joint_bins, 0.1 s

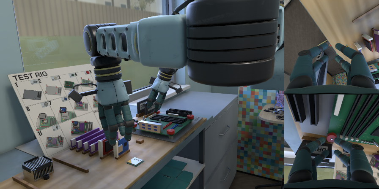R joints 97 25 -114 101 -110 59 160, 518 -45 68, 36 8 -93, -24 97 -1, 21, tips 20 -23 133, 19 14 131, -19 14 131, -19 -15 131. L joints 120 99 -119 122 -90 94 -7, 341 400 134, -5 -5 -100, 85 -53 -1, 18, tips 18 17 131, 19 -17 131, -19 -17 131, -19 17 131. Torso joints 674. Base. Camera -5 783 342, 56 -80 -22, -82 -56 -5

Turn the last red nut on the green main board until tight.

126 135 130 126 143 115 71 43 128 132 127 128 128 128 128 128 128 128 128 128 128 128 128 128 128 128 128 40 128 128 128 128 128 128 128 128 128 128 128 128 128 128 128 128
